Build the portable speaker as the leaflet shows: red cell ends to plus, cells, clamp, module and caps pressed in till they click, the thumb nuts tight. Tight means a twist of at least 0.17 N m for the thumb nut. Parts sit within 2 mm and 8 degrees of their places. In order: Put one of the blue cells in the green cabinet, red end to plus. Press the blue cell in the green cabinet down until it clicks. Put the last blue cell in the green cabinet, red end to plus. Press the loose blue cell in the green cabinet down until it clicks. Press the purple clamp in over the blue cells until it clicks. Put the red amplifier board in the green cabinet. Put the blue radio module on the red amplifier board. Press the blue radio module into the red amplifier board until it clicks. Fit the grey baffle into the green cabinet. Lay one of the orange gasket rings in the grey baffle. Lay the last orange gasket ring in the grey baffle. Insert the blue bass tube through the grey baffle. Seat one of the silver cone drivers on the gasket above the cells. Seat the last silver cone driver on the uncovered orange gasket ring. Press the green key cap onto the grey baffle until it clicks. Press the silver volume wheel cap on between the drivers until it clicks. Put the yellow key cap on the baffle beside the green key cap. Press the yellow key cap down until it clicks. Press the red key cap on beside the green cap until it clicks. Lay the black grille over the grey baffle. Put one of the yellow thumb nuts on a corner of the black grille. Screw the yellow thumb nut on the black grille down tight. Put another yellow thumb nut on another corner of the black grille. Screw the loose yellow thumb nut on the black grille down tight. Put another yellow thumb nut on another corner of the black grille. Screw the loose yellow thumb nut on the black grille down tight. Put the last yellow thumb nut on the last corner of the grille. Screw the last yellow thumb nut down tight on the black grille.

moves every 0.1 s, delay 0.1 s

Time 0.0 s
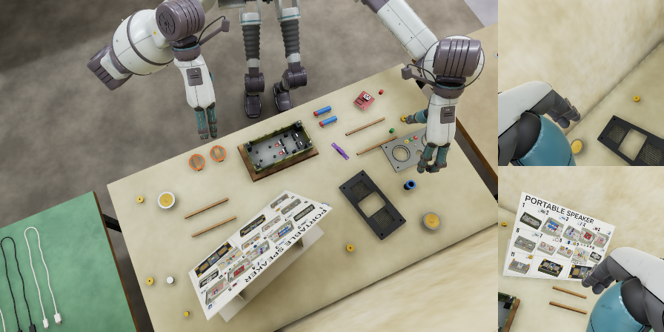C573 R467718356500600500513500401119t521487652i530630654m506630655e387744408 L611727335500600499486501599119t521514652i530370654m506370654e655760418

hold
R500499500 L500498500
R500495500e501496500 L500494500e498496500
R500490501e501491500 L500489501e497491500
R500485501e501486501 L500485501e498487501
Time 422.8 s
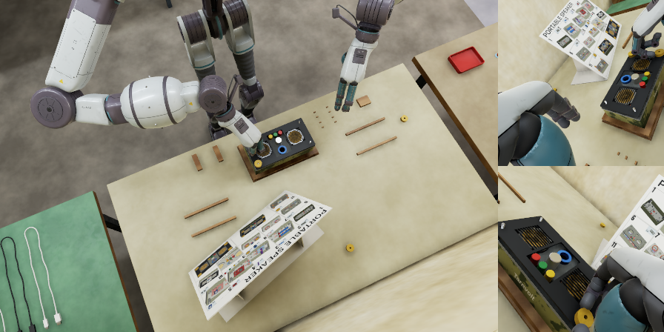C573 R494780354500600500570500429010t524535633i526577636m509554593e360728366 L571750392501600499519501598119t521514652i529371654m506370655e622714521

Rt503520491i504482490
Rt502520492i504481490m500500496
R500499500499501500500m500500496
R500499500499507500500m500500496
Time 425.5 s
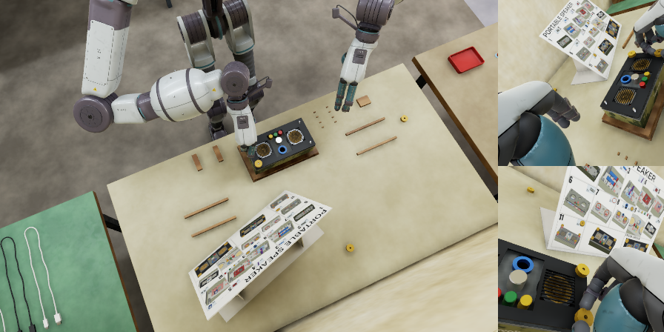C573 R494780355500600500508500400008t526537633i526576637m509556578e379748372 L571750392501600499519500598119t521514652i529371654m506370655e622714521

hold
Rt500499500i500500499
Rt500499500i500500499
Rt500494501i499504499m500500501
Rt499495500i499507499m500499506
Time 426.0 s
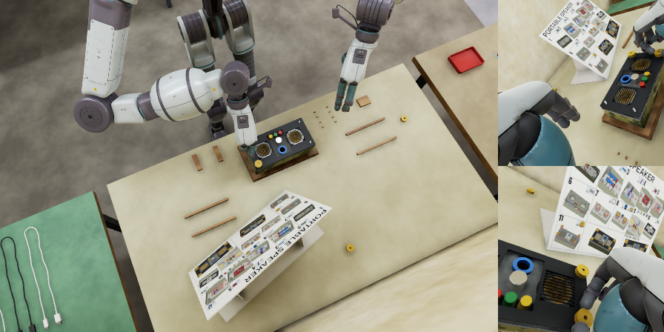C573 R494780355500600499509499400011t526536633i526578636m509556578e379748372 L571750392501600499519500598119t521514652i529371654m506370655e622714521

Rt499497500i499506499m500499507
Rt499501500i500502500m500500507
Rt499502500i500499500m500500507
R500499500m500500506
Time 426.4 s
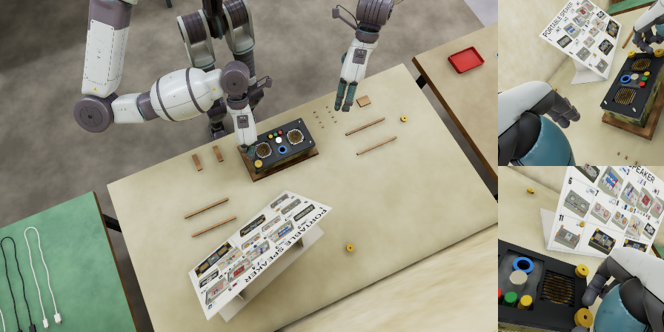C573 R494780355500600499509499400017t524532633i525584636m509555586e379748372 L571750392501600499519500598119t521514652i529371654m506370655e622714521

Rm500499505
R500499500t500501500
hold
hold
Rm500500501
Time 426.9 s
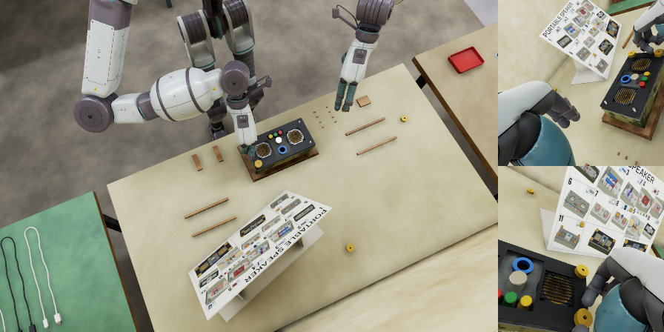C573 R494779355500600499509499400014t524534633i526583636m509554593e379748372 L571750392501600499519500598119t521514652i529371654m506370655e622714521

hold
R499500500
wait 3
R500502500500493501500e492491495
R500503500500485501500
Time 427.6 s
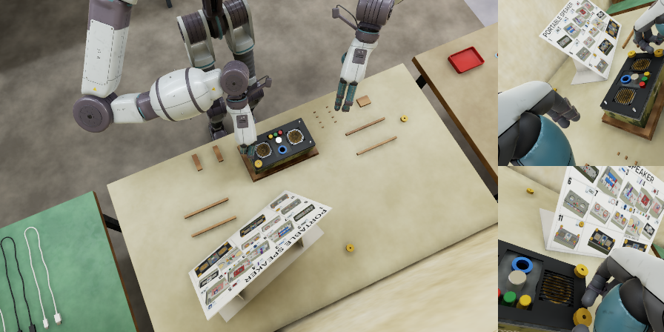C573 R493779355500600499510499400014t524534633i526583636m509554593e377747371 L571750392501600499519500598119t521514652i529371654m506370655e622714521

R499501499500481500500
R499501500501481499500
R500500500501481499500
R500500500501481499500
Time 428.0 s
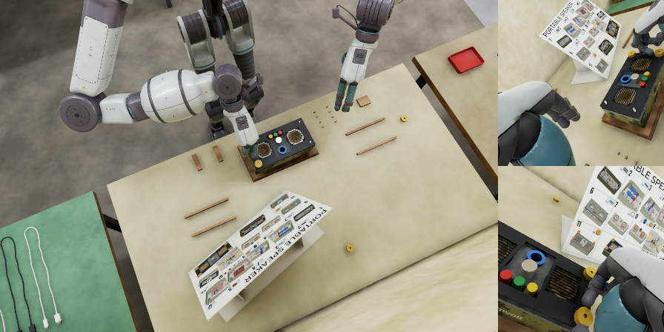C573 R493780355499600499533499406014t524534633i526583636m509554593e371741369 L570750392501600499519500598119t521514652i529371654m506370655e622714521

R500500499500481499500e481479494
R500500499500482499500
R500500499501482500500
R500499499501481499500
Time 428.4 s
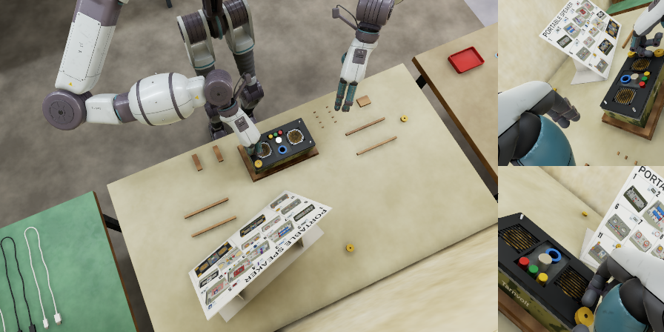C573 R494780355499600499557499418014t524534633i526583636m509554593e363733367 L571750392501600499519500598119t521514652i529371654m506370655e622714521

R500500499501481499500
R500500499501482499500
R500500499501489499500
hold
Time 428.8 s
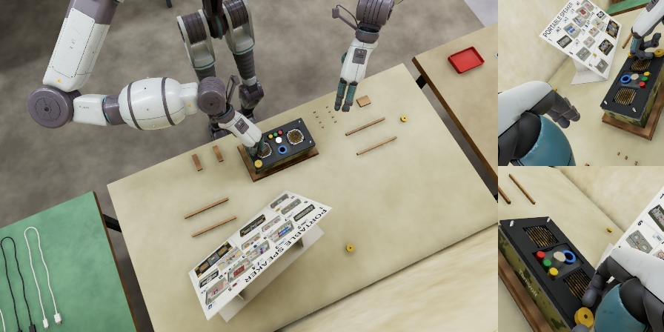C573 R494780354500600499579500438014t524534633i526583636m509554593e358725365 L570750392501600499519501598119t521514652i529371654m506370655e622714521

R500500500
R500499500500500500500
hold
Rt500501500i500498500
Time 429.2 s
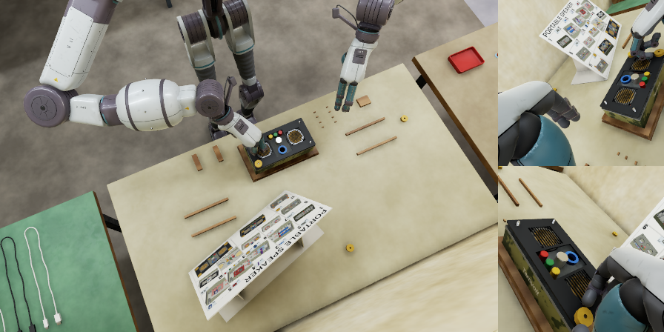C573 R494780354500600500579500439014t524534633i526583636m509554593e357725365 L571750392501600499519501598119t521514652i529371654m506370655e622714521

Rt500504500i501495500
Ri501495500
Ri501495500
Rt500498499i500499499
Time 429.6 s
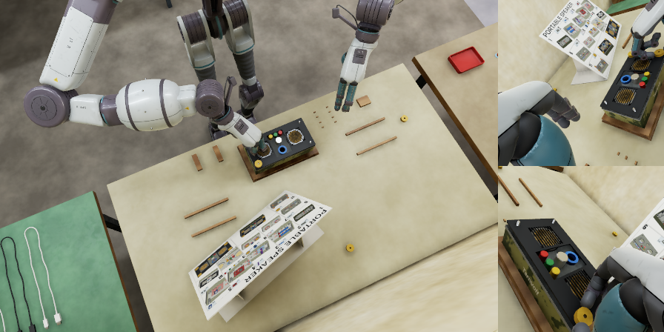C573 R494780354500600500579500439010t524536633i526578635m509554593e357725365 L571750392501600499519501598119t521514652i529371654m506370655e622714521

Rt501506497i501493496m500500498
Rt502514493i503486492m500499496
Rt502519491i503481490
Rt502518492i503482491m500500496
Rt502519492i504481491m500500496
R500500500500501500500m500500496
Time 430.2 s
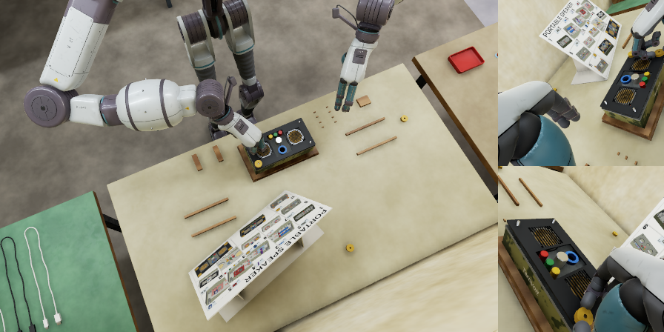C573 R494780354500600500579500439007t524538632i526577635m509554589e357725365 L571750392501600499519501598119t521514652i529371654m506370655e622714521

R500500500500507500500t502516493i503484492m500500496
R501500501499514499500t502512495i500488494m500500496e508512503
R500500501499518500500t503513494i500487493m500500496
R500500500500519500500t503515493i502485492m500500496
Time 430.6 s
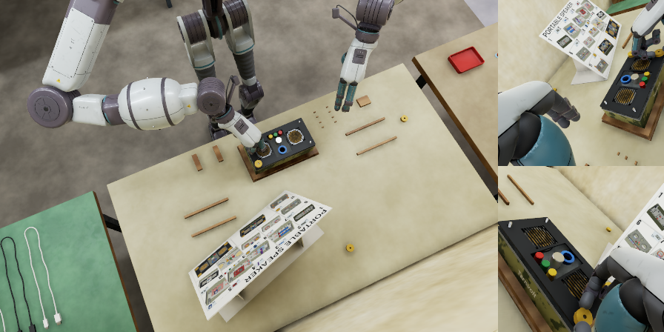C573 R494780354500600499570499429007t523538633i527577635m509554583e360729366 L570750392501600499519500598119t521514652i529371654m506370655e622714521

R500500500500519500500t503517492i503483491m500501497
R500500500499519500500t504520490i504481489
R500500501499519501500m500502499
R500499501500519501500e520518503
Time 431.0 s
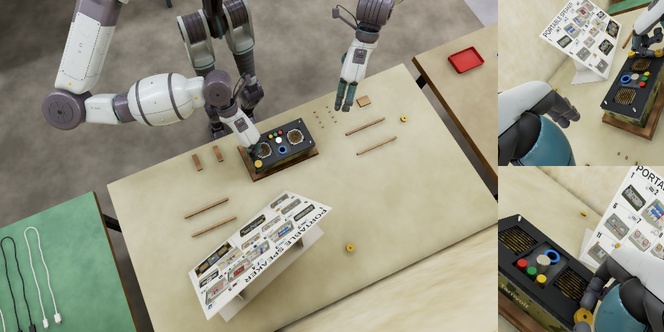C573 R494780354501600500551499414007t524538633i527576635m509555579e365735368 L571750392501600499519501598119t521514652i529371654m506370655e622714521

R501499501500519500500
R501499501499519500500
R501499501499519501500
R501499501500517501500
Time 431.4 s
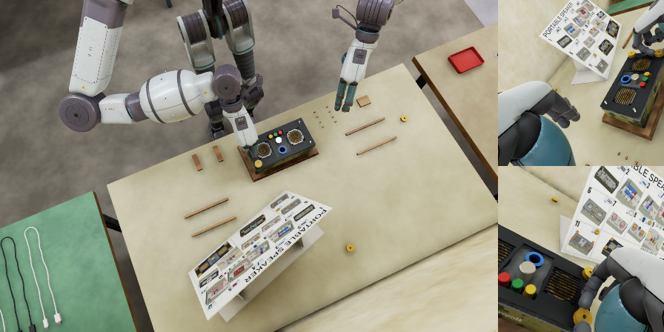C573 R493780355501600500525499403007t523538633i529576635m509556579e372743370 L570750392501600499519500598119t521514652i529371654m506370655e622714521

R501499501500511501500
hold
hold
R500500500500500500500
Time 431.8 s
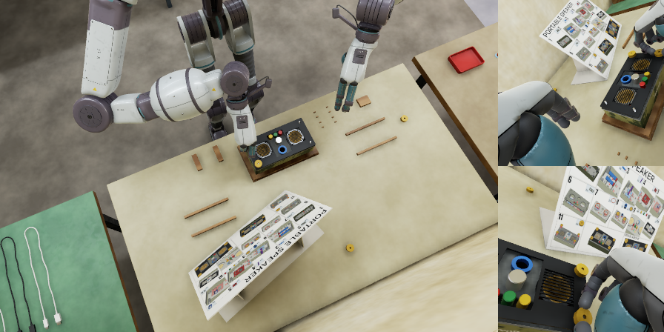C573 R493780355500600500508500400007t523538633i529576635m509556579e378748372 L570750392501600499519500598119t521514652i529371654m506370655e622714521

hold
hold
hold
Rt505517492i501483491
Rt502507497i500493497
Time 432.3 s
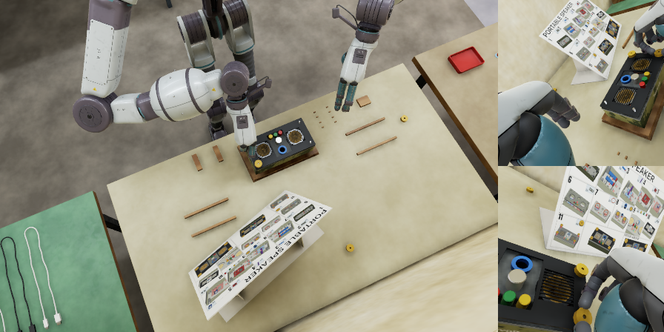C573 R493780355500600500508500400007t523538633i529576635m509556579e378748372 L571750392501600499519500598119t521514652i529371654m506370655e622714521

R501499500t499500500i501500500
Rt500499500i501501500
Rt500499500i500501500
Rt500499500
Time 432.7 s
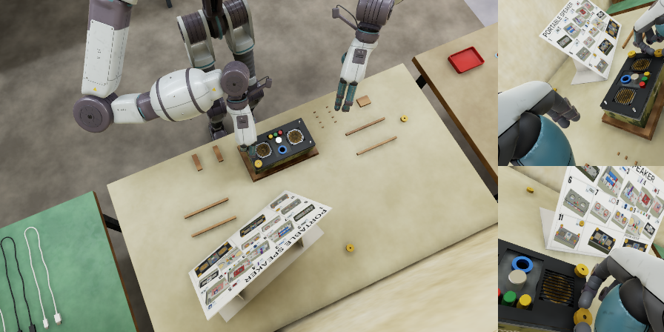C573 R493780355500600500508500400010t523537633i529578636m509556579e379748372 L571750392501600499519501598119t521514652i529371654m506370655e622714521

Rt500498500i499502500
Rt501495499i500504499
hold
Rt501499500i499503500m500499505
Ri498501500m500500507
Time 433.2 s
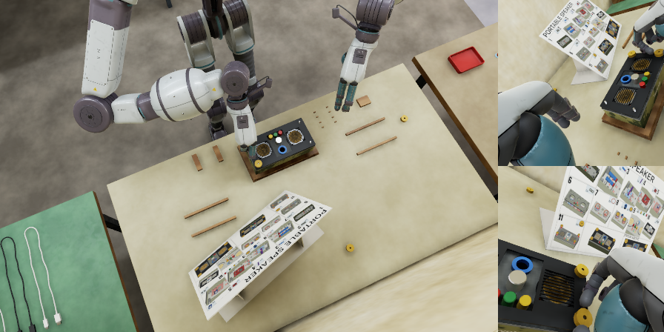C573 R493780355500600500508500400016t524532632i529582635m509556579e379748372 L571750392501600499519501598119t521514652i529371654m506370655e622714521

Rm500500507
Ri498500500m500500507
R500499500m500499506
Rm500499505
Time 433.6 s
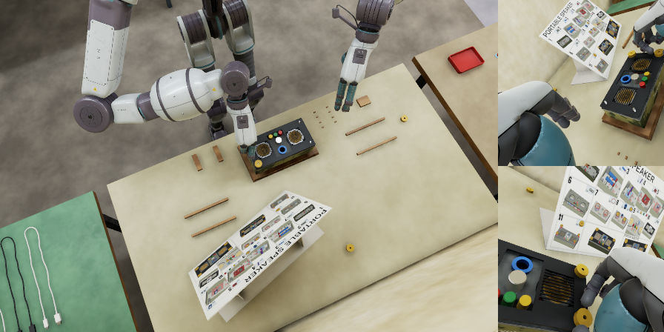C573 R493780355500600500508500400015t524533633i526582635m509555589e379748372 L571750392501600499519501598119t521514652i529371654m506370655e622714521

hold
Rm500500502
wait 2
R500500501500492500500
R500500501500484500500
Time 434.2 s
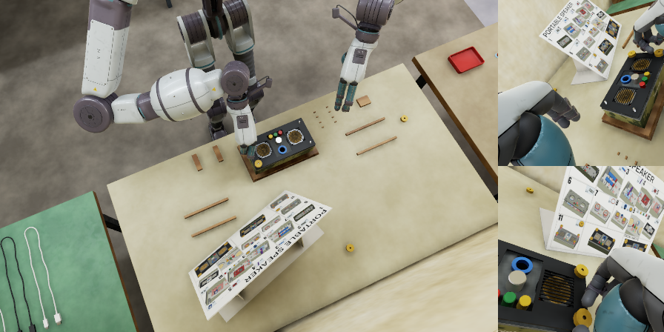C573 R493779355500600500508500400015t524533633i526582635m509554593e379748372 L571750392501600499519501598119t521514652i529371654m506370655e622714521

R499500500500481500500
R499500499501482500500
R500501499501482500500e479480493
R500501499500481499500
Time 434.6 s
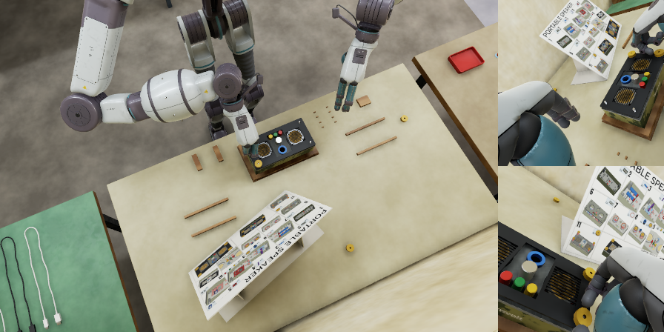C573 R493779355499600500536500407015t524533633i526582635m509554593e369740369 L570750392501600499519501598119t521514652i529371654m506370655e622714521

R500500499500481499500
R500500500501481499500
R500501500501481499500
R500501499501481499500
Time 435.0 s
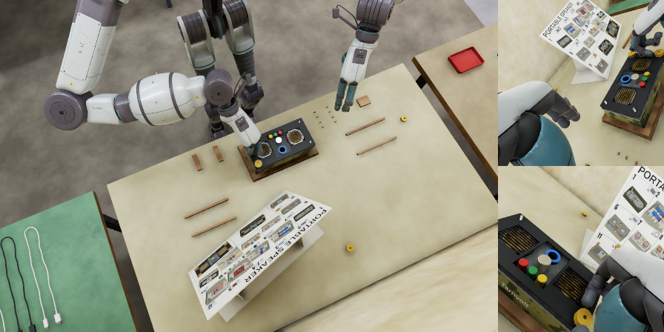C573 R494780355499600499561500420015t524533633i526582635m509554593e362732367 L571750392501600499519501598119t521514652i529371654m506370655e622714521

R500501499501481499500
R500501500501481499500
R500501500501482499500
R500500499501482500500e492480492
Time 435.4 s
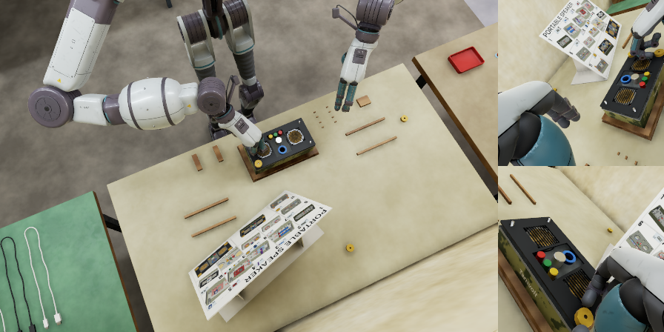C573 R494780355499600499578500438015t524533633i526582635m509554593e358727365 L571750392501600499519501598119t521514652i529371654m506370655e622714521

R500501500501481500500
R501501499501482499500
R500501500501489499500
hold
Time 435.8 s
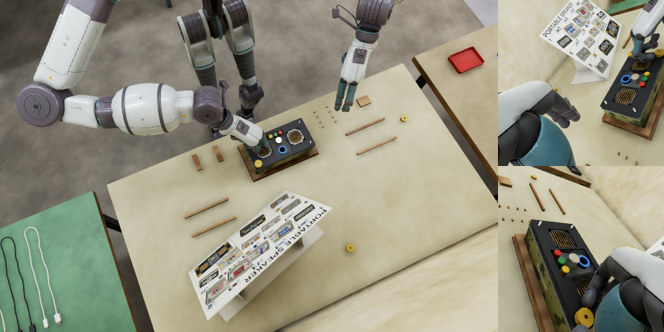C573 R494780354499600499592500461015t524533633i526582635m509554593e356719362 L571750392501600499519500598119t521514652i529371654m506370655e622714521

hold
R500500500500500500500
Rt500501500i500498500
Rt500505500i500495500
hold
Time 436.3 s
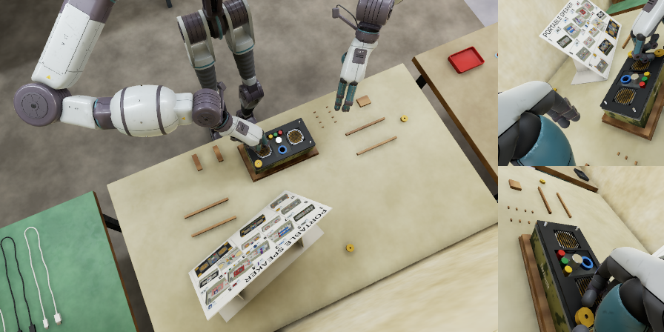C573 R494780354500600499593500464014t524533633i526582635m509554593e355718362 L571750392501600499519501598119t521514652i529371654m506370655e622714521

Ri500495500
Rt500498500i500499500
Rt500500499i500498499m500500499
Rt501504498i501495497m500499496
Rt501506498i501494497
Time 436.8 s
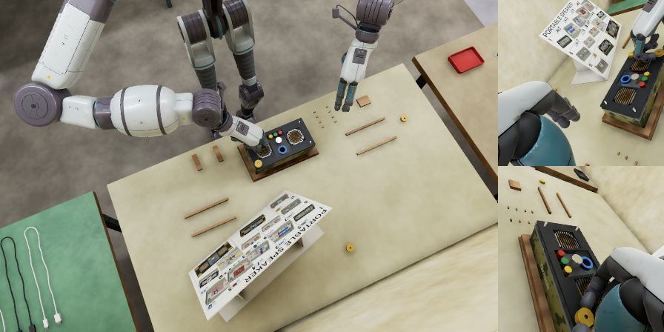C573 R494780354500600500593500464009t524536633i526577635m509554591e355718362 L571750392501600499519500598119t521514652i529371654m506370655e622714521

Rm500500496
Rt501506498i501494498m500500496
Rm500500496
Ri501493498m500500496
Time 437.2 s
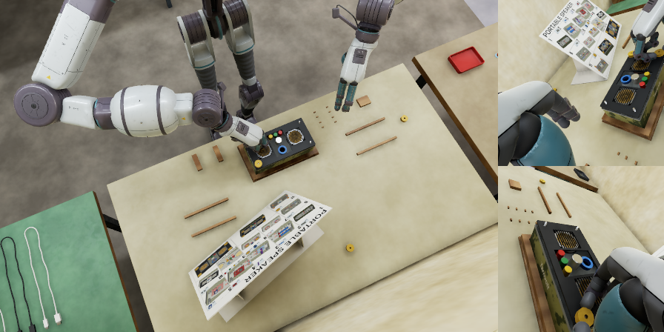C573 R494780354500600500593500464008t524537632i526577635m509554586e355719362 L571750392501600499519501598119t521514652i529371654m506370655e622714521

Rm500500496
hold
Rt500506498m500500496
hold
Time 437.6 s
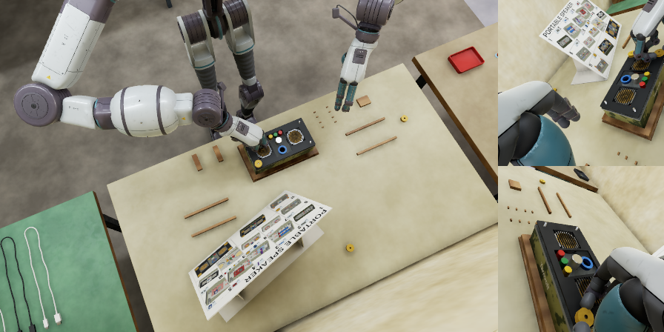C573 R494780354500600500593500464008t524537633i526576635m509554582e355718362 L571750392501600499519501598119t521514652i529371654m506370655e622714521

hold
Rm500502499
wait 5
Rt501504498i501497498m500500501
Rt500498500i500504500m500500503
Rt499497500i502505500m500500504
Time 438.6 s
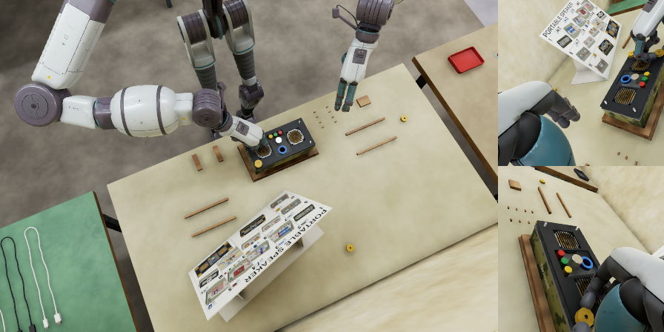C573 R494780354500600500593500464010t524536632i527578635m509556580e355718362 L571750392501600499519501598119t521514652i529371654m506370655e622714521

Rt494498500i506502500
Rt488501500i511498500m500500503
Rt486504500i512495500
Rt490505500i508494500m500500502
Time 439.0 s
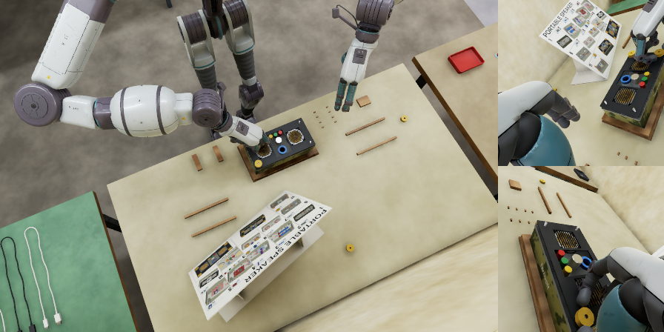C573 R494780354500600500593500464010t513536633i538578635m509556584e355718362 L571750392501600499519501598119t521514652i529371654m506370655e622714521

Rt498507499i502493499
Rt504509499i496491498m500500501
Rt507510498i494491497m500500501
Rt507507499m500500501
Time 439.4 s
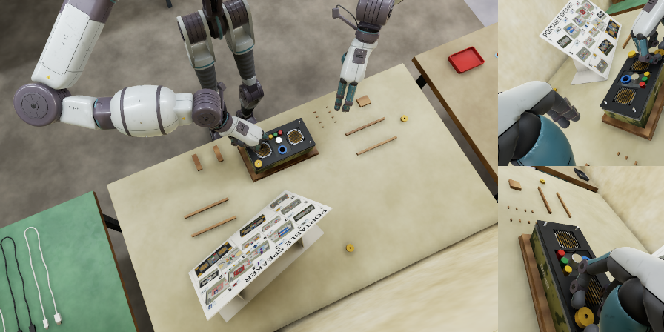C573 R494780354500600500593500464001t510542633i539570635m509556586e355718362 L570750392501600499519501598119t521514652i529371654m506370655e622714521

Rt508506498m500500501
Ri496496497
Rt509505497i495496497m500500501
Rt510505497i494496497
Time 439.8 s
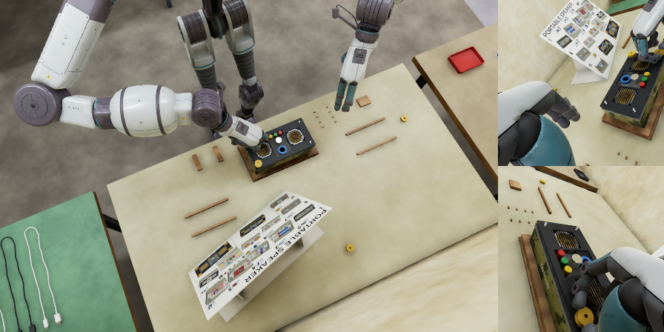C573 R494780355500600500593500464003t513540633i536572635m509556587e355718362 L570750392501600499519500598119t521514652i529371654m506370655e622714521

Rt510506497i494496497
Rt510507497i494495497
Rt510508497
Ri498493497
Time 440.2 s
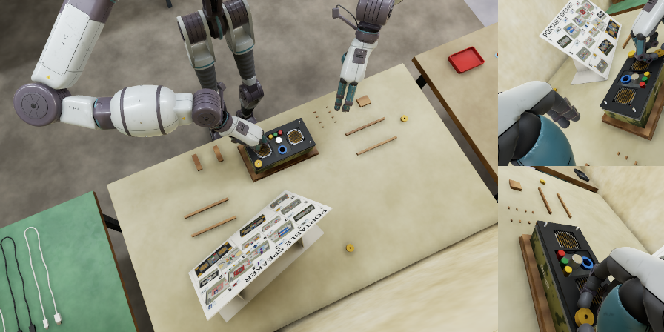C573 R494780354500600500593500464007t519538633i529575636m509556587e355718362 L571750392501600499519501598119t521514652i529371654m506370655e622714521

Rt505507497i499494497
Rt503503498i499499498
Rt503498499i500505499
Rt503497499i500505500
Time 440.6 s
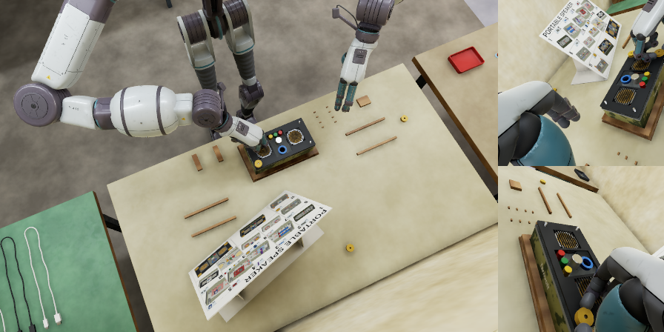C573 R494780354500600500593500464009t521537633i526577635m509556587e355718362 L571750392501600499519500598119t521514652i529371654m506370655e622714521

hold
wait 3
Rm500500501
Rt500500501i499502500m500499505
hold
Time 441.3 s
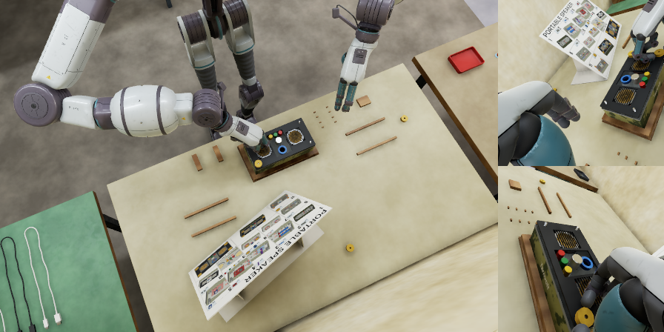C573 R494780354500600500593500464014t524534632i527581635m509556587e355718362 L571750392501600499519501598119t521514652i529371654m506370655e622714521

Rm500499504
R499499499
R499498498
R499499498500500499500
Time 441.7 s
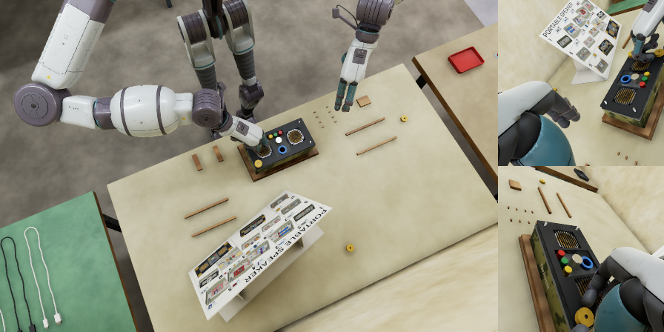C573 R494780354500600500593500464014t524534633i526583635m509554593e355718362 L571750392501600499519501598119t521514652i529371654m506370655e622714521

R500500499
hold
hold
Rt500502500i500498500
Rt500505500i501495500
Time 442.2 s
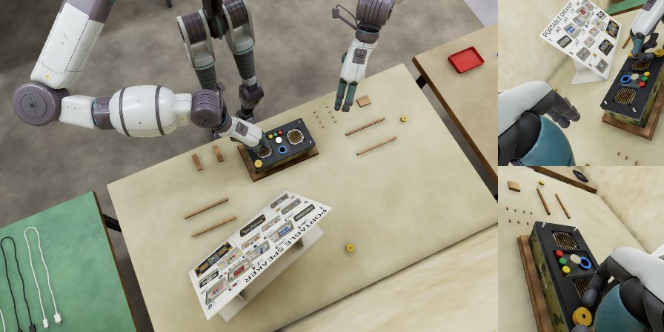C573 R494780354501600500593499464014t524534633i526583635m509554593e355718362 L571750392501600499519501598119t521514652i529371654m506370655e622714521

hold
Rt500499500i501495500
Ri500499500
Rt501506497i501492496m500500498
Rt502516493i503486492m500499496
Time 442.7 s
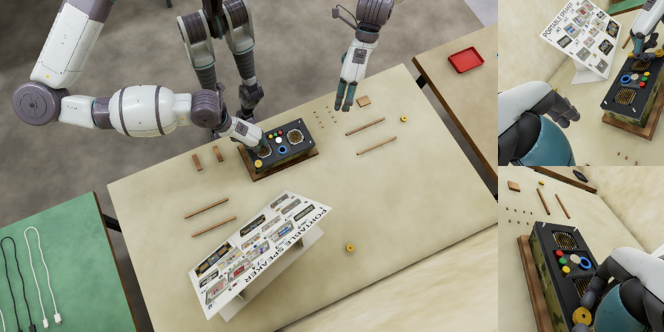C573 R494780354501600500593499464011t524535633i526578636m509554593e355718362 L570750392501600499519501598119t521514652i529371654m506370655e622714521

Rt502520491i503482490
Ri503483491m500500496
Rt503520492i504481491m500500496
R500500500500502500500m500500496
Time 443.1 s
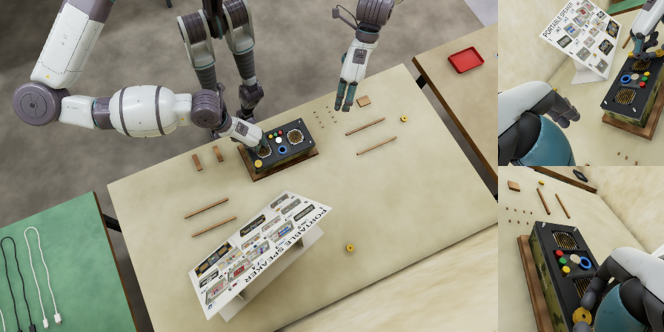C573 R494780354501600500593499464007t524537632i526576634m509554588e355718362 L571750392501600499519501598119t521514652i529371654m506370655e622714521

R500500501500508500500t502520491i503481490m500500496
R500501502500515500500m500500496
R500501501499518500500
R499500500499519500500t505520490m500500497
